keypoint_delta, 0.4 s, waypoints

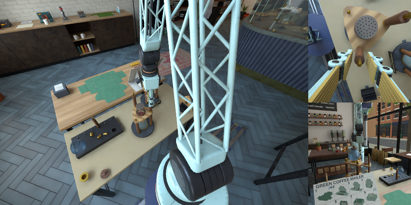R -27 596 538, -1 100 0, -24 0 97, 38. Base. Camera 1661, 0 75 66, 100 0 0

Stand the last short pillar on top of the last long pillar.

R490431499502499499501500499 B500500500
